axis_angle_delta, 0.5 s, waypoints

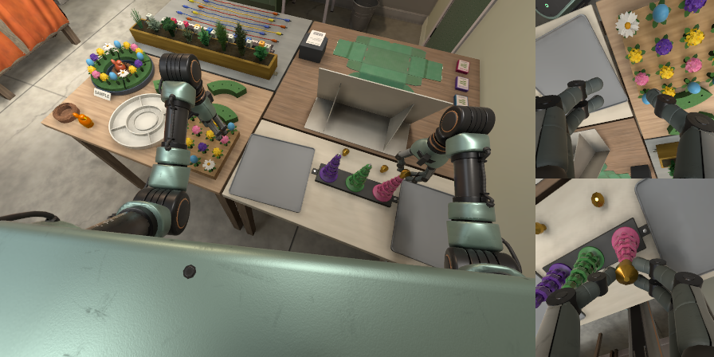R 487 -392 188, 0 0 -100, -65 -76 0, 17, tips 0 -17 145, 12 16 146, -12 17 146. L 557 230 229, 9 -7 -99, 59 81 -1, 50, tips 0 34 146, 12 -33 147, -12 -33 147. Base. Camera 117 6 815, 43 5 -90, 10 -99 0

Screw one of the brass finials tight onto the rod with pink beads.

right position: -0.1 -0.1 0.0; rotation: 0.00 0.10 -1.00 1.1; gripper: 2.1; thumb: 0.0 -0.3 0.0; index: 0.0 0.2 0.0; middle: 0.0 0.2 0.0
left position: 0.0 0.0 0.0; gripper: 5.0; thumb: 0.0 0.0 0.0; index: 0.0 0.0 0.0; middle: 0.0 0.0 0.0
base: 0.0 0.0 0.0
